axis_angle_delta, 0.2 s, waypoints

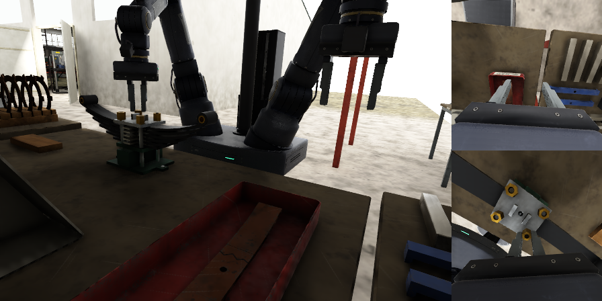R 391 -122 152, 0 0 -100, 65 -76 -1, 18. L 392 414 222, 0 0 -100, -1 100 0, 66. Base. Camera 914 484 258, -82 -49 -28, -53 85 5

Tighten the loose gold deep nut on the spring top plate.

right position: 0.0 0.0 0.1; rotation: -0.01 0.02 -1.00 4.3; gripper: 3.3
left position: 0.0 0.0 0.0
